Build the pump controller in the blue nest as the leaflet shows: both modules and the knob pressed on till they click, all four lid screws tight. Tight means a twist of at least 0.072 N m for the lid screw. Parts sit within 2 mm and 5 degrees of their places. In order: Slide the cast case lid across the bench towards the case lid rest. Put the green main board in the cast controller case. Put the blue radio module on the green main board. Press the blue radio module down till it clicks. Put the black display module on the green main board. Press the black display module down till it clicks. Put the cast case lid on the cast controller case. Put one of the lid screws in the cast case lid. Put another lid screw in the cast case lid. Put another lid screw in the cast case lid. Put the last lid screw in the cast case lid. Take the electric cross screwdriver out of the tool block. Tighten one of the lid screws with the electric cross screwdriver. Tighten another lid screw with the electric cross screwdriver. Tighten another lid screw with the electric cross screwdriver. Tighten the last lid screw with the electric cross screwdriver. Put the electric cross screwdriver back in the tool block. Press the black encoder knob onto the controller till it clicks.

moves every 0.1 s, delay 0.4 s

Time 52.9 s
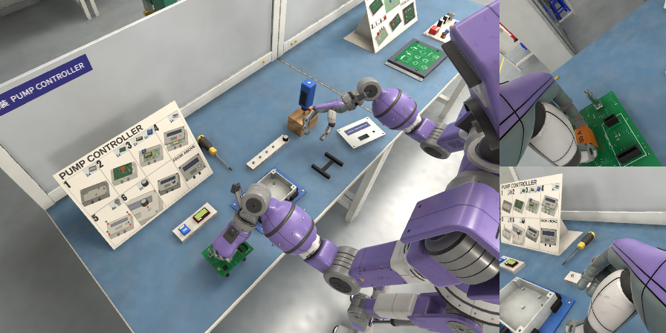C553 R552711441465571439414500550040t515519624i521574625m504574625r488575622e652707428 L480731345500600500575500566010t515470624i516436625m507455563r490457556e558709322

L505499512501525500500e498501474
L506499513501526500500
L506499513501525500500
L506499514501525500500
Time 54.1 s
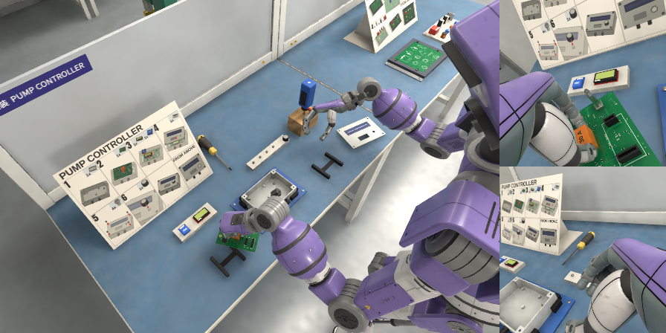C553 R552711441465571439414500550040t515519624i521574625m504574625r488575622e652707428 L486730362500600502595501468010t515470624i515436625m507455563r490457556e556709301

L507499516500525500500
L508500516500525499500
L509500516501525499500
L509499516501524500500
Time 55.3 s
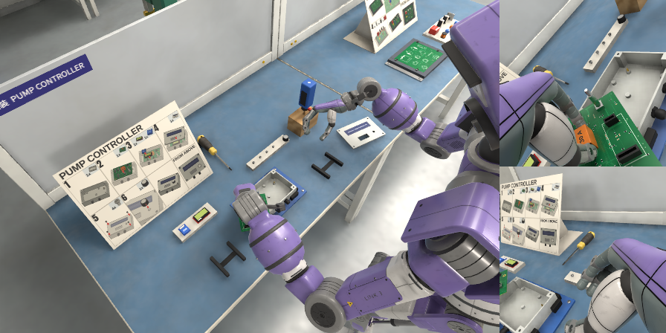C553 R552711441465571439414500550040t515519624i521574625m504574625r488575622e652707428 L498730383502600501510501400010t515470624i515436625m507455563r490457556e540699303

L515501522500524500500
L516502523500523500500
L515502522500522500500
L513501519500518500500
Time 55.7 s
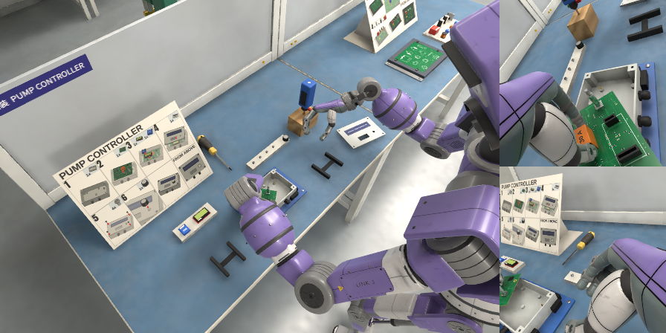C553 R552711441465571439414500550040t515519624i521574625m504574625r488575622e652707428 L503730391502600500471501404010t515470624i515436625m507455563r490457556e535694314

L511501515500514500500
L508501511500510500500
L505500507500507500500
L502500504
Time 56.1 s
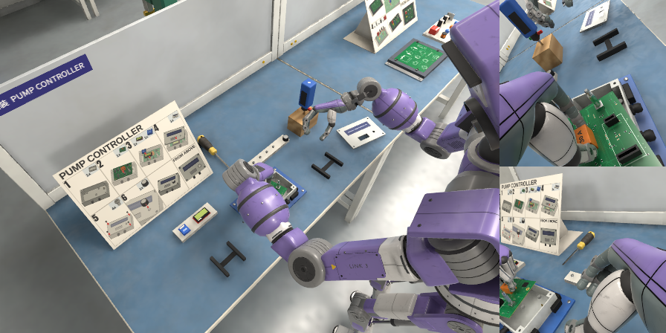C553 R552711441465571439414500550040t515519624i521574625m504574625r488575622e652707428 L509731401502600499441501419010t515470624i515436625m507455563r490457556e534690327

L501500501
hold
hold
L499505499
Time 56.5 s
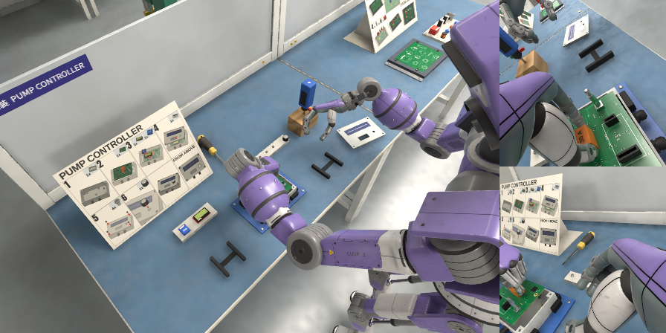C553 R552711441465571439414500550040t515519624i521574625m504574625r488575622e652707428 L512731405502600499430501429010t515470624i515436625m507455563r490457556e534687332

L498510498499500499500
L499513499
L499512500
L500512500
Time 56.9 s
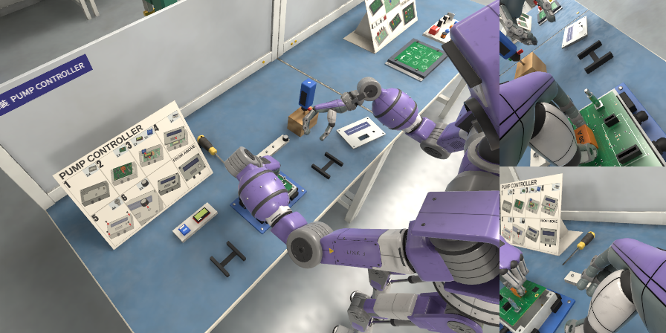C553 R552711441465571439414500550040t515519624i521574625m504574625r488575622e652707428 L513731405502600499430501428010t515470624i515436625m507455563r490457556e534688332

L500510500
L500506500
hold
hold
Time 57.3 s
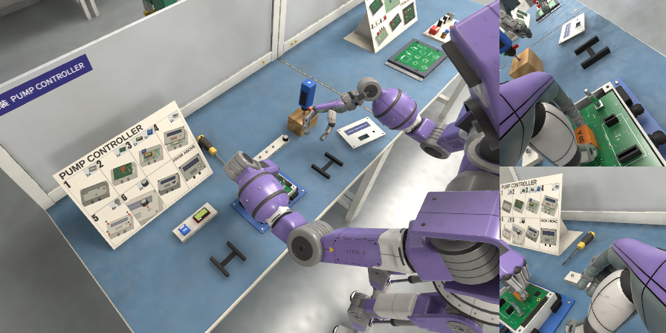C553 R552711441465571439414500550040t515519624i521574625m504574625r488575622e652707428 L512737405503600498430501428010t515470624i515436625m507455563r490457556e534688333

L501501500
L501503500
L500504500
L500504500
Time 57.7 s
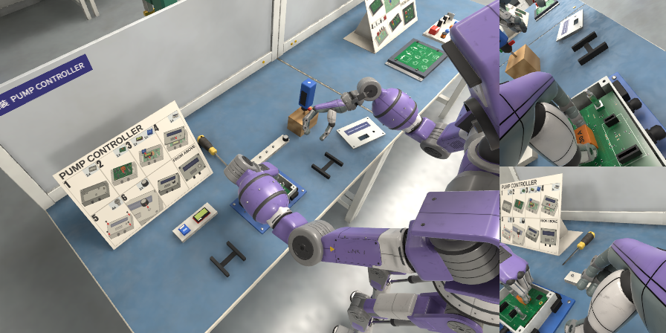C553 R552711441465571439414500550040t515519624i521574625m504574625r488575622e652707428 L512739405503600498430501429010t515470624i515436625m507455563r490457556e535688333

L500504500
L500504500
hold
hold
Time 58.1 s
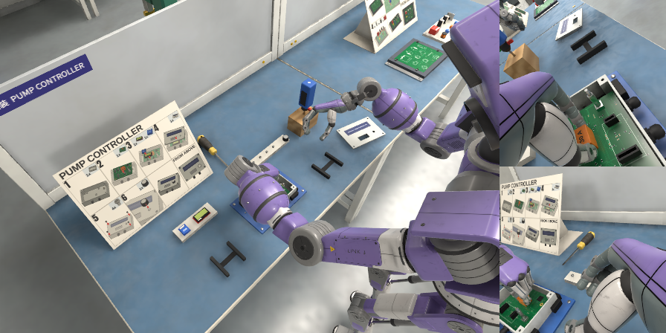C553 R552711441465571439414500550040t515519624i521574625m504574625r488575622e652707428 L512741405503600498430501428010t515470624i515436625m507455563r490457556e535688334

Lt504470488i505529487
Lt501489497i501511497
Lt500501500i500499500
Lt500501500i500499500
L500501500t500501500i500499500
Lt500502500i500499500
Lt500506500i500495500m500500502r500501502
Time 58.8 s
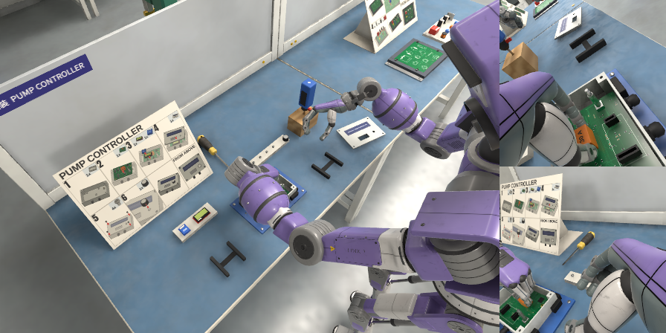C553 R552711441465571439414500550040t515519624i521574625m504574625r488575622e652707428 L512742405503600498430501428011t515471624i515436625m507455563r490457556e535689334

Lt500508500i500491500m500501506r500501505
Lt500505500i500494500m500502507r500503506
Li500498500m500501507r500502506
L500499500m500500505r500501505
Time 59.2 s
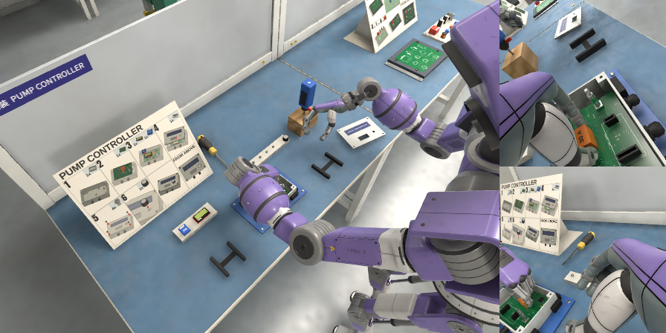C553 R552711441465571439414500550040t515519624i521574625m504574625r488575622e652707428 L512742405503600498430501428016t515475624i515432625m507455563r490457556e535689334

L500493500m500499504r500500504
L500486500
L499478499500499500500t500499500
L497473497500495499500t500498500i499502500
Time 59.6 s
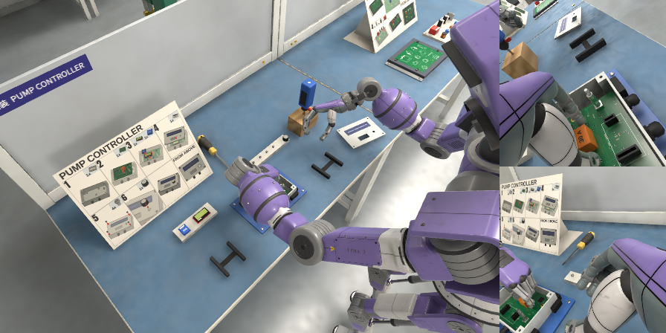C553 R552711441465571439414500550040t515519624i521574625m504574625r488575622e652707428 L512742405503600498430501428023t515480624i515427625m507457572r490460564e535689334

L493476495500489497500t501493499i501508499
L490484492499484496500t500499500i500502500
L487490490500479495500t501493499i501508499r500500499
L485494488500475494500t499502501i499497501r500500501
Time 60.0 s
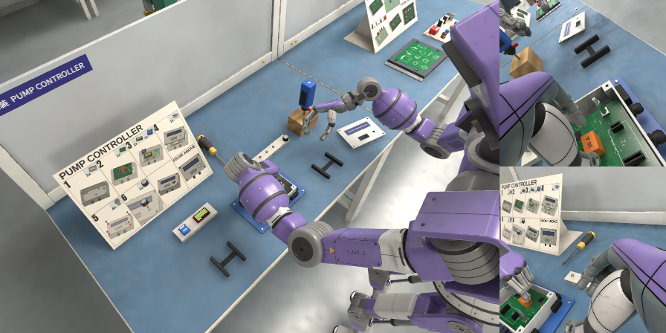C553 R552711441464571439414500550040t515519624i521574625m504574625r488575622e652707428 L512733404503600498432501426023t515479624i515427625m507456574r490460566e534688331

L484496486500472493500
L483496486500471493500t499504501i499495500r500500501
L483496486500471494500
L483495486500470494500
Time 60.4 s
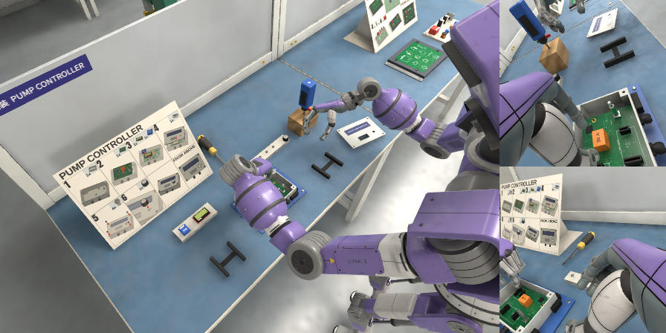C553 R552711441465571439414500550040t515519624i521574625m504574625r488575622e652707428 L507728400511599500458505409014t515474624i516433625m507456574r490460566e533691324

L483495485500470493500
L483496485500470493500
L483496486500471493500
L483496485500470494500
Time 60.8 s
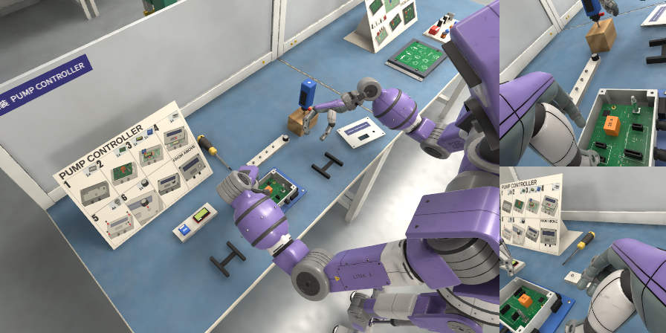C553 R552711441465571439414500550040t515519624i521574625m504574625r488575622e652707428 L499725394519598507502507400021t515478625i515429625m507456574r490460567e536695314

L482497484501470494500
L482499485503471495500
L480500485505470496500
L480502485506470497500e519514497
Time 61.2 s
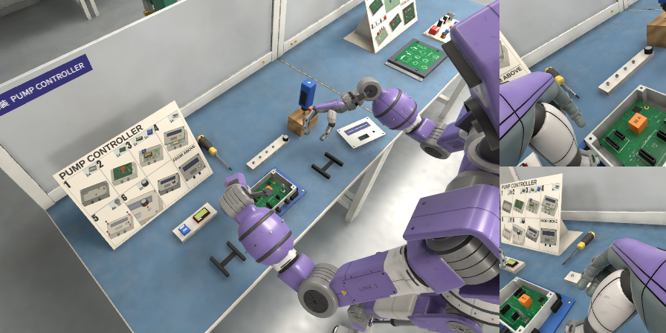C553 R552711441465571439414500550040t515519624i521574625m504574625r488575622e652707428 L492723388524596517547504412021t515478625i515429625m507456574r490460567e540699307

L480504485507470498500
L479505485508470499500
L479506485508471500500
L479507485508471501500
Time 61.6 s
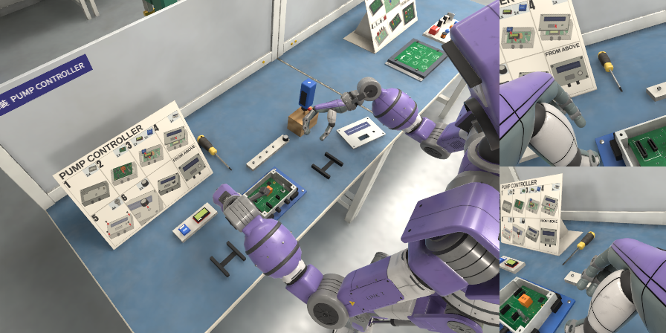C553 R552711441465571439414500550040t515519624i521574625m504574625r488575622e652707428 L483723382519592534581505441021t515478625i515428625m507456574r490460567e546703303

L479507486509470501500
L479507486509470501500e519510517
L479508487509470500500e510505510
L479508487508471500500e503501506
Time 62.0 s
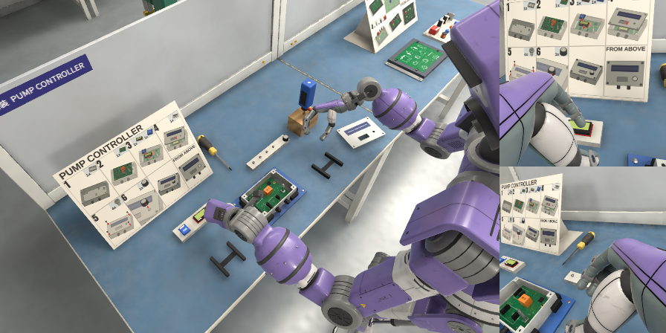C553 R552711441465571439414500550040t515519624i521574625m504574625r488575622e652707428 L473725375501587550598509483021t515478625i515428625m507456574r490460567e555709305

L479507488508471501500e500499507
L480507488509471501500e496498508
L482507490508474501500e493497509
L484507491506478501500e491496509
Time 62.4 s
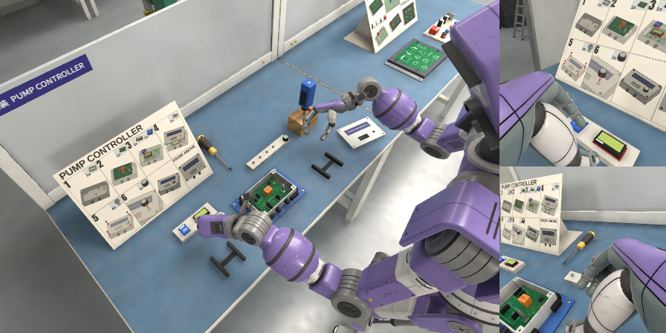C553 R552711441465571439414500550040t515519624i521574625m504574625r488575622e652707428 L463728369477579556596509528021t515478625i515428625m507456574r490460567e560712310

L487513493505482500500e491495508
L490518495504487500500e493496505
L494518497502492500500e496498503
L498514499
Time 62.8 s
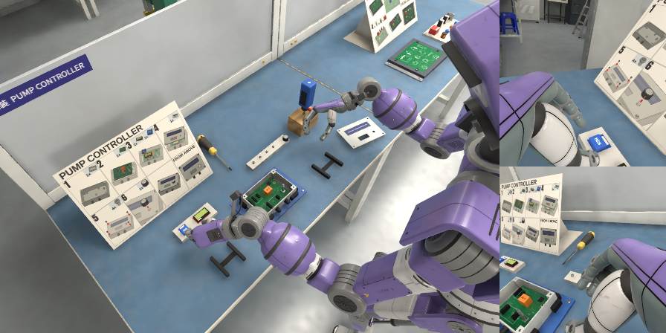C553 R552711441465571439414500550040t515519624i521574625m504574625r488575622e652707428 L454731364454573552578504563021t515478625i515428625m507456574r490460567e558710313

L500507500
L501503500
hold
hold
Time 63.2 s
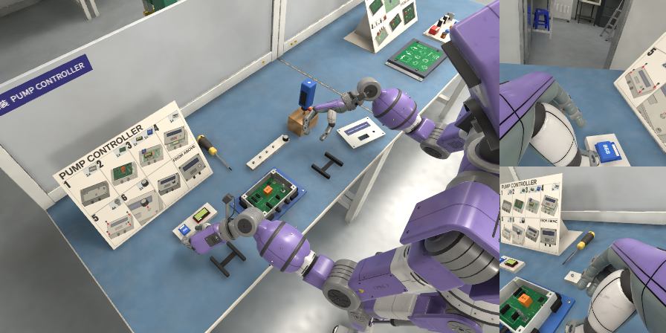C553 R552711441465571439414500550040t515519624i521574625m504574625r488575622e652707428 L451737362448571548569502572021t515478625i515428625m507456574r490460567e556709315

L496500504
L493501508e490494503
L489502511e485491503
L487503512e485490507
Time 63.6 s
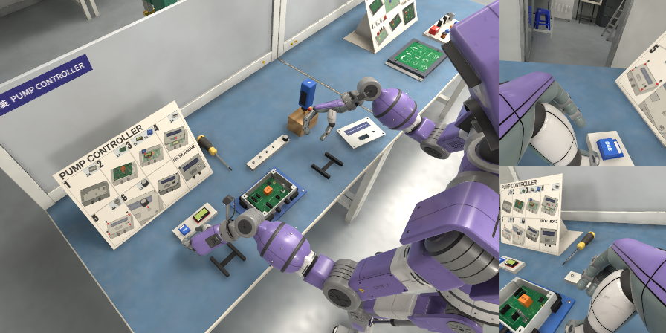C553 R552711441465571439414500550040t515519624i521574625m504574625r488575622e652707428 L451738362448571548569502572021t515478625i515428625m507456574r490460567e556709315

L487504513501501500500e488490512
L489505512e490491513
L493508508
L497510504
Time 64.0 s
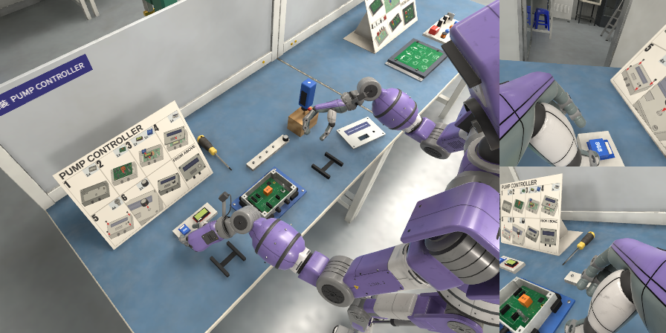C553 R552711441465571439414500550040t515519624i521574625m504574625r488575622e652707428 L447739367448571548569502572021t515478625i515428625m507456574r490460567e550706317

L499509501
L500508500e497499498
L500505500
L500502499
